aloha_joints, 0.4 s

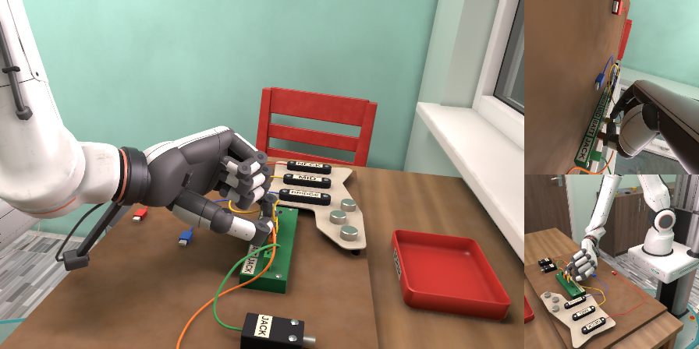R joints 28 20 140 -52 -81 -29, 583 -16 822, 92 3 -39, 0 100 8, 0, tips 24 53 154, 26 83 156, 9 64 89, -14 61 80, -31 59 73. Torso joints 397. Base. Camera 621 -515 1106, -12 91 -40, 99 15 6
[0.495, 0.347, 2.446, -0.903, -1.420, -0.504, 0.00, 0.024, 0.053, 0.154, 0.026, 0.083, 0.156, 0.009, 0.064, 0.089, -0.014, 0.061, 0.080, -0.031, 0.059, 0.073, 0.397, 0.000, 0.000, 0.000]

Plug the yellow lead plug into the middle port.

[0.488, 0.350, 2.447, -0.896, -1.418, -0.509, 0.00, 0.025, 0.057, 0.152, 0.027, 0.078, 0.154, 0.009, 0.064, 0.088, -0.014, 0.062, 0.079, -0.030, 0.059, 0.073, 0.397, 0.000, 0.000, 0.000]
